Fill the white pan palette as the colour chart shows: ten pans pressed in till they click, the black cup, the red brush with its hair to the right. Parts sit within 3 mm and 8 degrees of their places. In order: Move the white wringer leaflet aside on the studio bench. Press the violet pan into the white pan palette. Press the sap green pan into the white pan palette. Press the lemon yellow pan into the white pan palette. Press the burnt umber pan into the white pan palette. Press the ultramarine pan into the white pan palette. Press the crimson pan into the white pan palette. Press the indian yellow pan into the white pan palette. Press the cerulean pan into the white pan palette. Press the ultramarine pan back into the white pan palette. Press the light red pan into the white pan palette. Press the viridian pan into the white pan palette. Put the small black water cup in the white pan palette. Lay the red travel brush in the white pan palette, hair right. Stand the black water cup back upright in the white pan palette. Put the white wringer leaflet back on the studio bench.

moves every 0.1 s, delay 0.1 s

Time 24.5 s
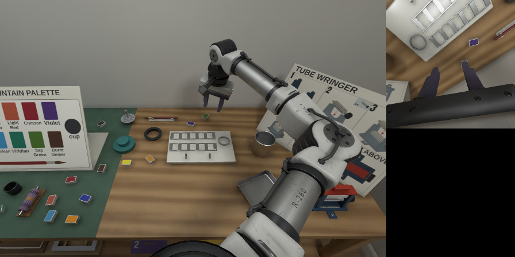C545 R516621396495599511409491540046e564575312 E500545

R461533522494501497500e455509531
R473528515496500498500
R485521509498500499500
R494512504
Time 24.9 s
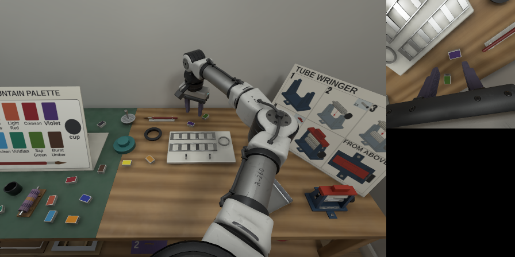C545 R500635405500600501410499543046e545580326 E500545

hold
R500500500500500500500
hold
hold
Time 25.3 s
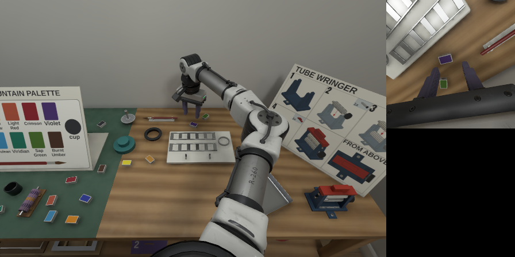C545 R498639406500600500410500543046e542581327 E500545

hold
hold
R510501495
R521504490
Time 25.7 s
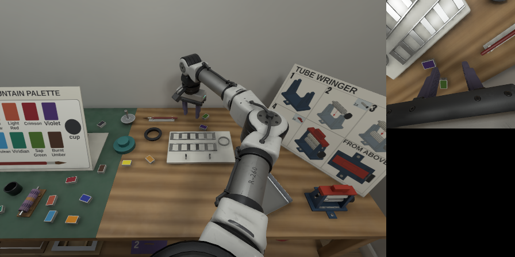C545 R498639406500600500410500543046e542581327 E500545

R530510486500499500500
R530517485500498500500e527507482
R520522490e517509488
R508523496500499500500e507510494
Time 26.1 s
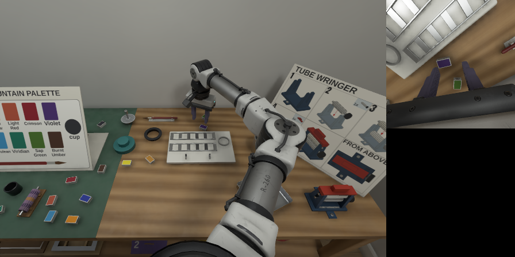C545 R509643401500600500409500542046e552584321 E500545

R501519499
R501512500
R500505500
hold
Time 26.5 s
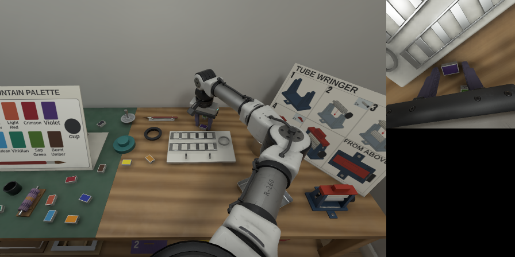C545 R511650400500600500409500541046e554587320 E500545

R500500500
R500500500500500500460
R500500500500500500460
R500500500500500500460
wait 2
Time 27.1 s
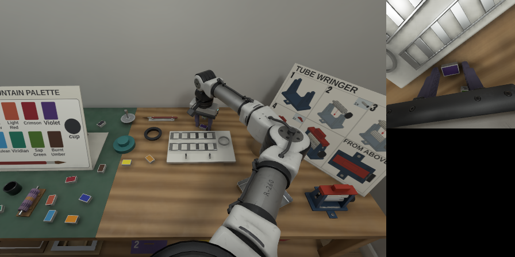C545 R511650400500600500409500541044e554587320 E500545

R500500500500500500464
hold
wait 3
R500489500500501500500
R501479499500505500500
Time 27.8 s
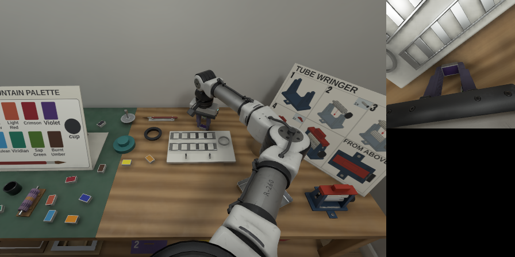C545 R511650400500600500409500541031e554587320 E500545

R502474496500516500500
R503476493500527500500e507488495
R504481489500532500500e510488493
R506487485500533500500e513493490
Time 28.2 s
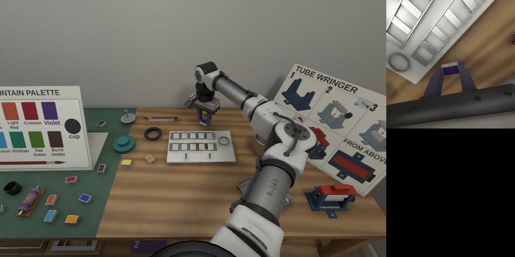C545 R512641398500600500420500560031e555583319 E500545

R508494483500533500500e514499489
R509497482500534501500e515500488
R508501481500534501500e517502484
R508504481500532500500e516503484
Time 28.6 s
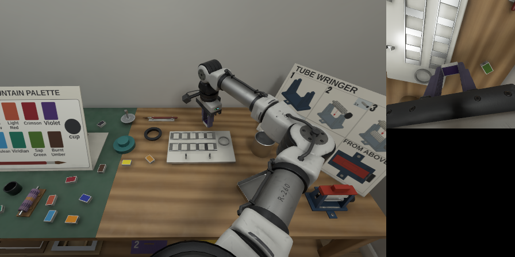C545 R515637391500600500458500591031e562581314 E500545

R506509485500526500500e511504489
R504514491500519500500
R502511496500510500500
hold
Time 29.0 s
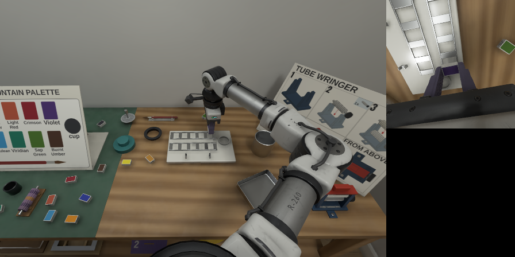C545 R518640385500600500496500600031e567583309 E500545

hold
R500500500
hold
R498503500
R497505500500499500500
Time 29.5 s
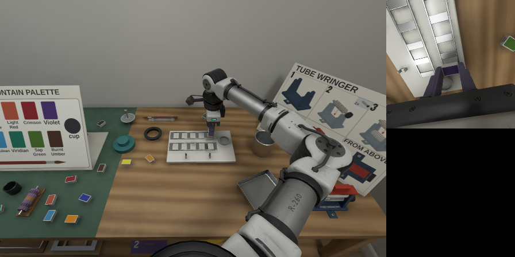C545 R518641384500600500499500600031e567583308 E500545

R497506500
R499506500
R500506500
R501507500
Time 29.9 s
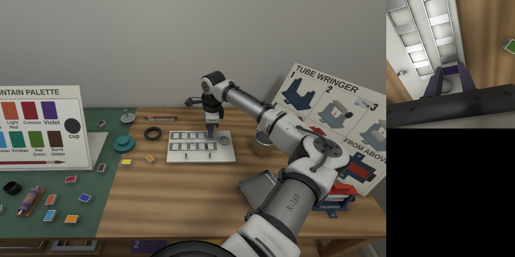C545 R517644384500600500498500600031e567585309 E500545

R500507501
R500507501
R500508500
R500510500
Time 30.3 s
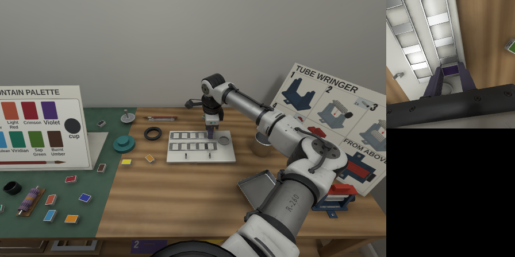C545 R517646385500600501498499600031e566586309 E500545

R500511500
hold
hold
R500506500
R500503500500500500512
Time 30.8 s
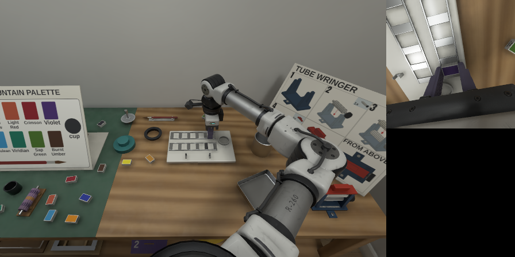C545 R517646385500600501498499600031e566587309 E500545

hold
R500502500
R500502500500500500500
hold
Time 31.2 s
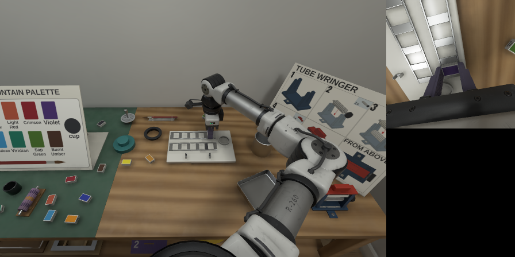C545 R517646385500600500498500600031e566586309 E500545

hold
hold
hold
hold
R500490502500501501500
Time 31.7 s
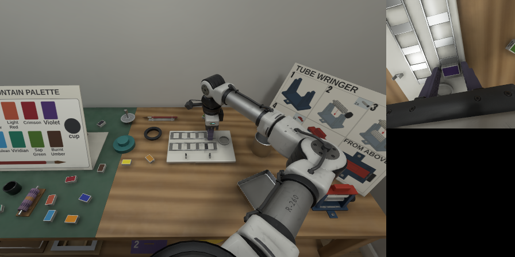C545 R517646384500600500498500600043e566587309 E500545

R499480506500504502503e498489503
R498478520501512507500e493492508
R497483534501521512500e487501513
R496491543503527515500e486507513
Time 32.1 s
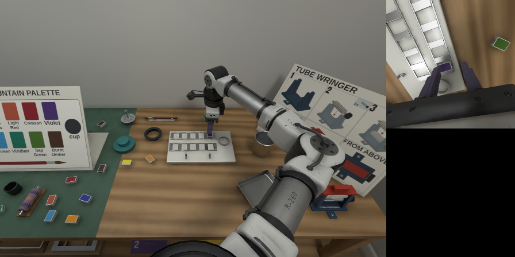C545 R517640391493600501510499599046e565585310 E500545

R495497545505529516500
R496500546507529515500
R497503545507526513500
R499508534506519509500
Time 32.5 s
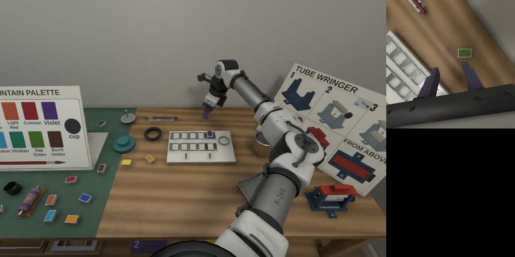C545 R515638410474596514550500587046e559589315 E500545

R499512520505511505500
R500508509503505502500
hold
hold
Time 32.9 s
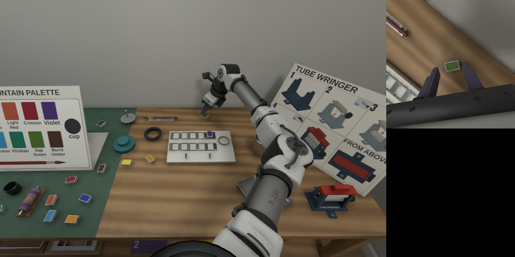C545 R514641418470593523562500578046e556593317 E500545

R500501500
R500502500
R500508501e500500499
R499514501
R499515501
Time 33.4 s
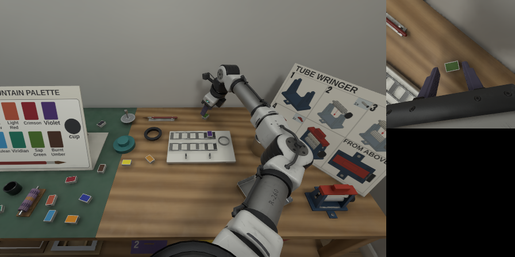C545 R514643418470593523562500578046e556593317 E500545

R500514500
R501511500
R501508500
R500504501
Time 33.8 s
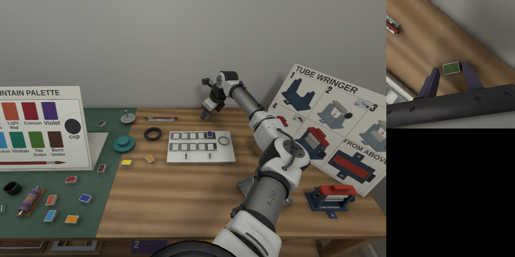C545 R514649418470593523562500578046e555596317 E500545

hold
R500500500
R500500500500500500460
R500500500500500500460
R500500500500500500460
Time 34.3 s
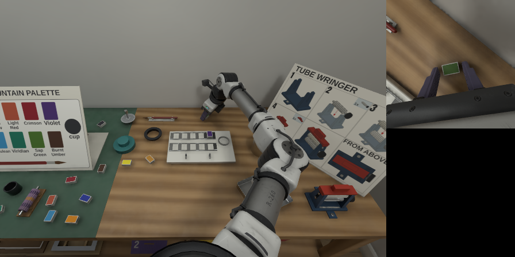C545 R514650418470593523562500578046e555597317 E500545

hold
R500500500500500500469
hold
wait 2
R500489499
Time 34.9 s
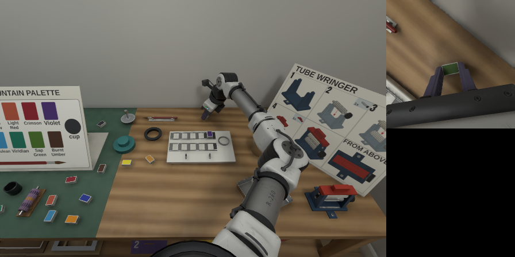C545 R514650418470593523562500578031e555597317 E500545

R500479496500498500500
R498472482500492500500e514488491
R495473465500486500500e523491483
R494481450500480500500e528498476
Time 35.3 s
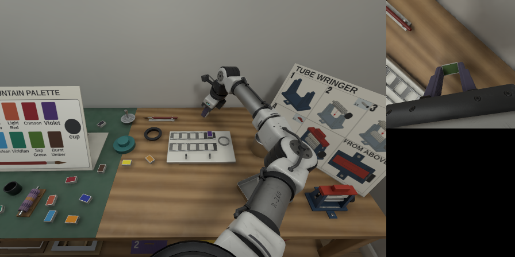C545 R513641413469593521556500583031e558594315 E500545

R492490441499475500500e528504471
R492497437499473500500e525508471
R492501437499473500500e522509471
R493505442498476500500e518510473
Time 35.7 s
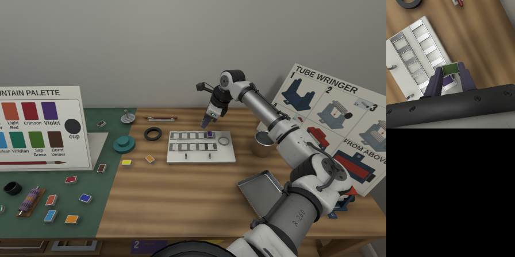C545 R511637388464593510524498597031e570594303 E500545

R494508450498481501500e514510477
R496513467499488501500
R498515483499493500500
R499510494
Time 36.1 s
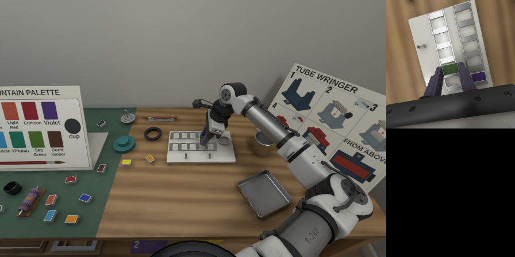C545 R508640370463593501500499600031e576598293 E500545

R499504498
hold
R500500500
hold
R501503500
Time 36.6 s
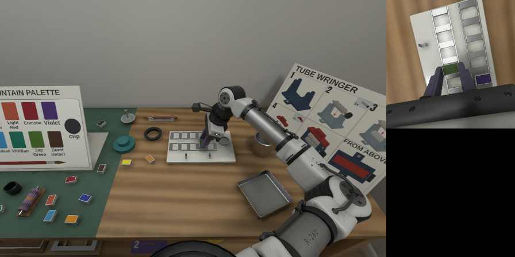C545 R508642369463593499499500600031e576600293 E500545

R501505500
R500507500
R500507500
R500507500
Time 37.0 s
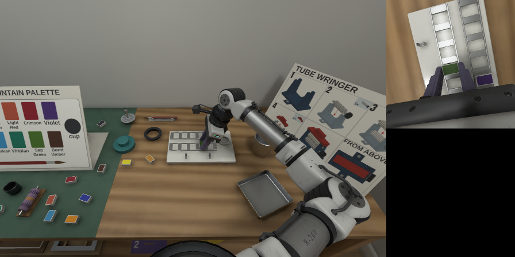C545 R508644369463593499499500600031e576601292 E500545

R500507500
R500509500
R500511500
R500511500
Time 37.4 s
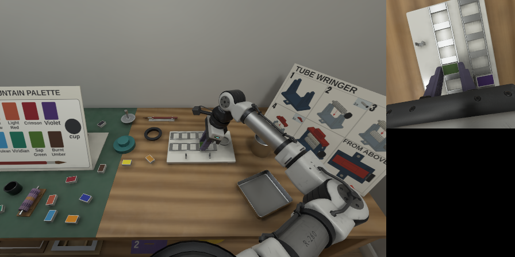C545 R508645370462593500499499600031e576602292 E500545

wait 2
R500506500
R500503500499499499512
R500502500
hold
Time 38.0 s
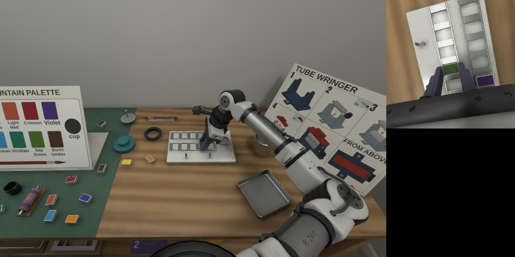C545 R508645370462593499498500600031e576602292 E500545

R500501500500500500500
hold
hold
R498490499
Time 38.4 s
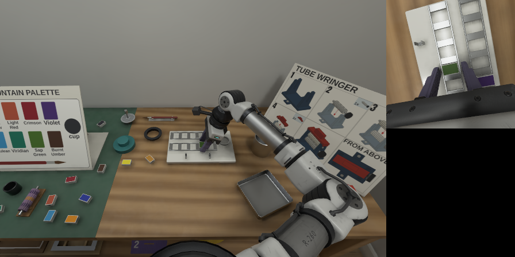C545 R508646369462593499498500600043e576602292 E500545

R494481498500498499503
R481480495500490497500e495484514
R466485490500482496500e488482524
R455491487501475494500
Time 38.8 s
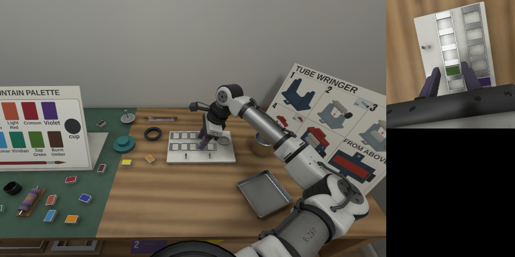C545 R505640368464593497492500600043e575599295 E500545

R452495486502471493500
R453498487503469493500
R456500488504469493500e471487532
R457501489504469494500e471487529
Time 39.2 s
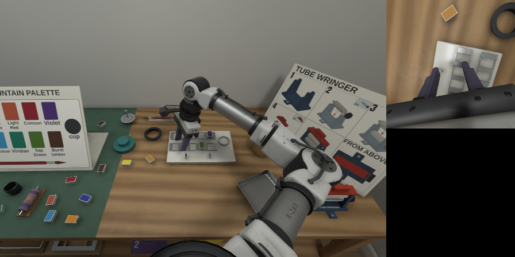C545 R486637362477597488453500588046e565593309 E500545

R458500489505469494500
R458500490506468495500
R457500490506468496500
R455501489506469496500e462492523
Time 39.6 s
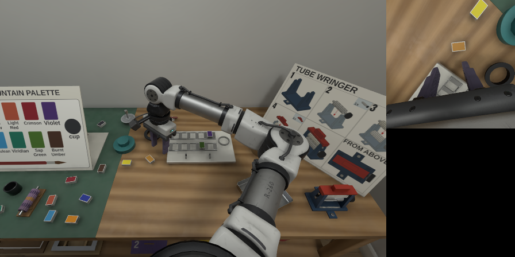C545 R468638358491599488418500557046e551588321 E500545

R452501489507470497500e461491521
R452503490507473498500e462493518
R457505491506477499500e466497514
R470509494504484500500e475500509
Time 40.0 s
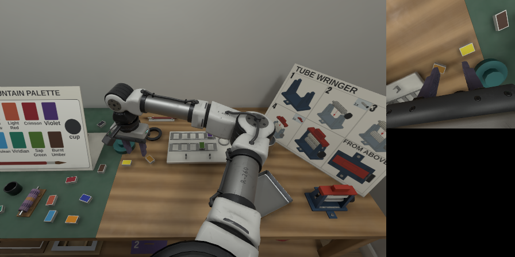C545 R448639353500600496401501517046e535585330 E500545

R484510496502491501500e487503504
R494507499
hold
R500501500
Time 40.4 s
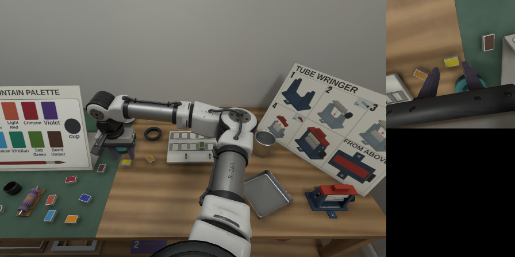C545 R439642351500600500400500500046e528586333 E500545

hold
R500501500
R500508500
R499515500
R499517500500499499500
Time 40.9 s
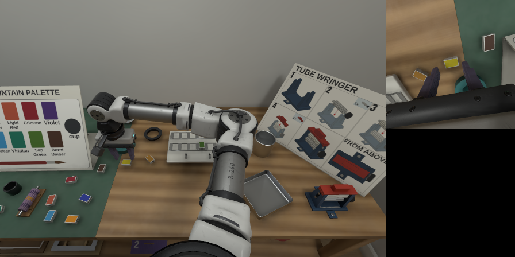C545 R439643351500600500400500501046e528587333 E500545

R499515500
R500512500
R500508500
hold
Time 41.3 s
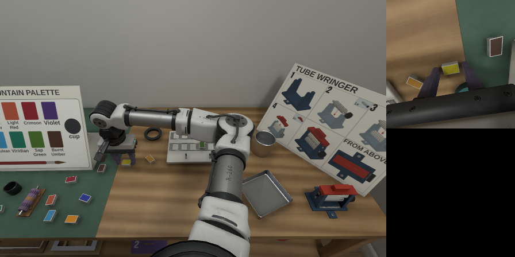C545 R439650351501600500400501500046e527590332 E500545

R500501500
R500500500500500501460
R500500500500500500460
R500500500500500500460
